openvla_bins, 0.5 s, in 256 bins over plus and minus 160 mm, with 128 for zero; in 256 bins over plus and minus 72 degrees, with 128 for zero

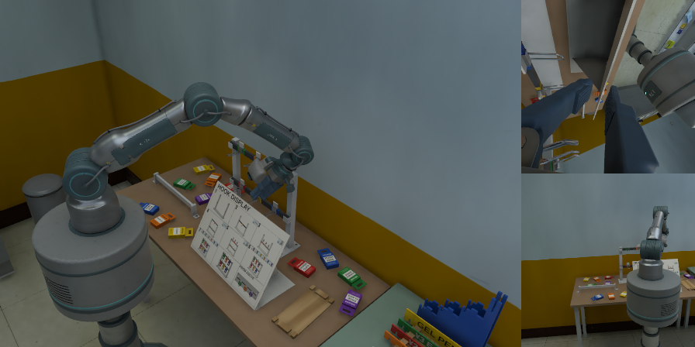R -20 78 1591, -63 63 46, -67 -13 -73, 27. Base. Camera 1240, 1 -84 -55

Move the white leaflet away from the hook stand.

113 160 139 128 128 127 75 128 128 128
